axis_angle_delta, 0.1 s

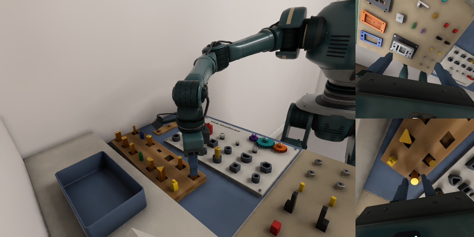R 594 -340 58, 0 0 -100, -80 -60 1, 35. L 523 98 271, 0 0 -100, 0 -100 0, 110. Base. Camera 959 -111 420, -72 -53 -44, -56 83 -8

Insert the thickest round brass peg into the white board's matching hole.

right position: 0.1 0.0 -1.1; rotation: 0.30 -0.94 -0.16 0.1
left position: 0.0 0.0 0.0
base: 0.0 0.0 0.0
